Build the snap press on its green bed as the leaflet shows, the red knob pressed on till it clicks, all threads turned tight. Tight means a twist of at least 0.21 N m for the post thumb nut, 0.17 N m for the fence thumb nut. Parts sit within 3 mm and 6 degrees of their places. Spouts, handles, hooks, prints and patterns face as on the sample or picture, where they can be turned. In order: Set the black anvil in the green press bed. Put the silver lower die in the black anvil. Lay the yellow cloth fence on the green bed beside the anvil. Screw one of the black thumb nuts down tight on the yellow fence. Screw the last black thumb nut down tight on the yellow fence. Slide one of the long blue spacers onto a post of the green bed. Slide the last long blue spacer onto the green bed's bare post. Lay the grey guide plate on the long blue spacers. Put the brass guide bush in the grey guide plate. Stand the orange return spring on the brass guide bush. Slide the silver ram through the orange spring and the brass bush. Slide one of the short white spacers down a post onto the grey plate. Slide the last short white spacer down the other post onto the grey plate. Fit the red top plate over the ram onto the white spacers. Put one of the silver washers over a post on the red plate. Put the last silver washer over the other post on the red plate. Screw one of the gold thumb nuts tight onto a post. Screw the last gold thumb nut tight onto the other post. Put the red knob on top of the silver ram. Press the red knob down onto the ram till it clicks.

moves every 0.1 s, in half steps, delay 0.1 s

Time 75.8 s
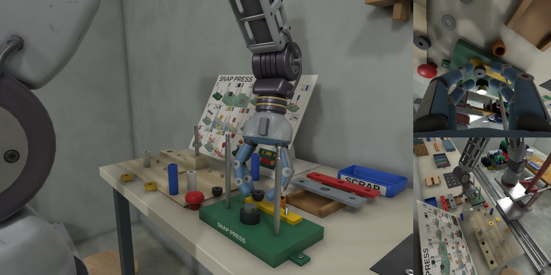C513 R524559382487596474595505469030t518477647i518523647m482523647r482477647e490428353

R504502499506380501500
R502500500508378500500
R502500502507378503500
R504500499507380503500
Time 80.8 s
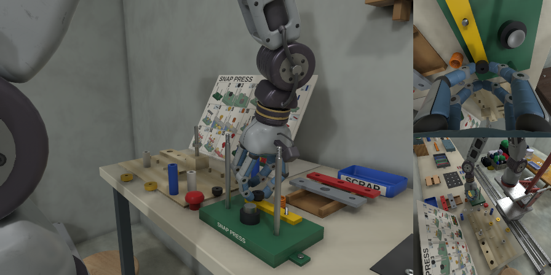C513 R522560387486596523406494465018t518484646i518517647m482506642r482495642e488422340

R500496500500492502500m500501500
R501496496502468502500
R504494491504440501500t500500499i500500499m500501500r500500499
R508498488504410501500t500497500i500502500m500502500r500498500
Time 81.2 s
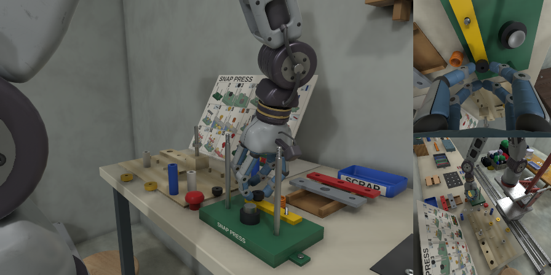C513 R522560387484596522409494458022t518482646i518520647m482507643r482493643e489422340

R512500489506390501500t500495500i500504499m500509501r500491501
R509502492506380501500i500503499m500511503r500488503
R503500495506380501500i500502499m500511503r500488503
R499500496506380501500m500508503
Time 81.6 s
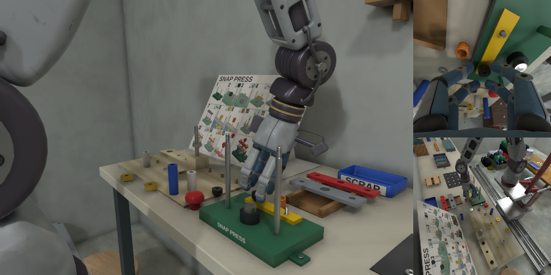C513 R524559384471595510458497409029t518478646i518523647m482514644r482486644e494425343

R501500496507378503500i500499500r500495501
R502502498507378503500r500497501
R502500500507378503500
R502500498508380500500m500501500
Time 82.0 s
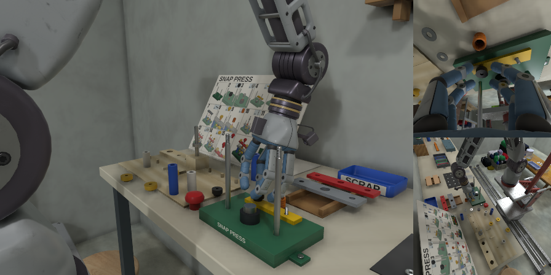C513 R524559383471595488540501408030t518477646i518523646m482522647r482478646e495429350

R502500498508380500500
R502500498506380501500
R502500500506378501500
R502500500507378503500
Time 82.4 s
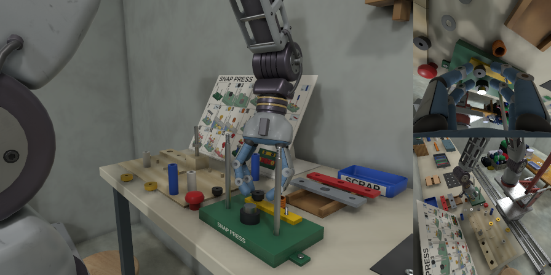C513 R524559382484596476591505459030t518477646i518523646m482522647r482477646e490428353

R502500500507380503500
R504500501507380503500
R504500501508380500500
R504500499508378500500
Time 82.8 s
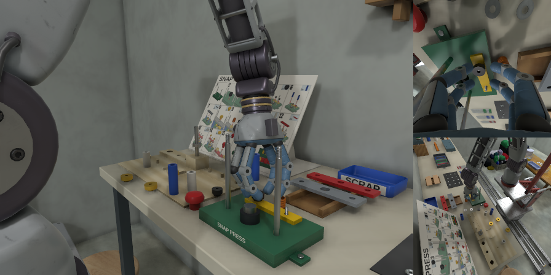C513 R526559383507597476586506550030t518477646i518523646m482523647r482477646e483424352

R504502499506382501500t500501500
R506504499504398501500
R506508501504420501500
R504504501502452502500
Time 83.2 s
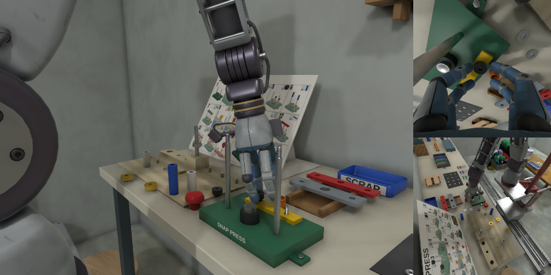C513 R527560383519598492524503597030t518477646i518523646m482523647r482477646e480421347

hold
hold
hold
Rt500503500i500497500m500496500r500503500
Rt500506500i500493500m500495500r500506500
